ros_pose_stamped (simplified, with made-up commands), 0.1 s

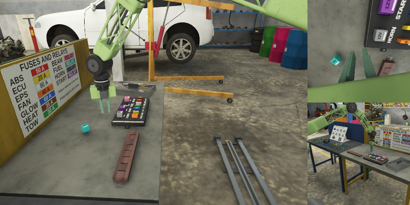R 983 218 72, 0 0 -100, -67 -75 0, 20. Base. Camera 326 781 510, 51 -75 -42, -83 -55 -2
pose: {position: {x: 0.9833, y: 0.2180, z: 0.0725}, orientation: {x: -0.934, y: 0.356, z: 0.000, w: 0.001}}
gripper: {position: 0.0199}
base: {forward: 0.0000, left: 0.0000, turn_left: 0.000}

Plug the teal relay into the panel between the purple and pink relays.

pose: {position: {x: 1.0050, y: 0.2705, z: 0.0711}, orientation: {x: -0.971, y: 0.237, z: 0.001, w: 0.000}}
gripper: {position: 0.0462}
base: {forward: 0.0001, left: -0.0001, turn_left: 0.000}
